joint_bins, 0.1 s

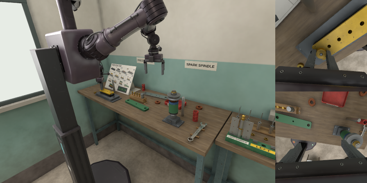R joints 136 53 -132 115 -77 22 -51, 436 -274 318, 0 0 -100, 26 -97 0, 110. L joints 85 73 -115 103 -61 -8 -105, 394 384 81, 0 1 -100, -68 -73 0, 27. Torso joints 870. Base. Camera -293 -857 561, 64 67 -37, 70 -71 -8

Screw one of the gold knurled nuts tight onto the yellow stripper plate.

128 128 128 128 128 128 128 255 129 128 127 128 128 128 90 34 128 128 128 128
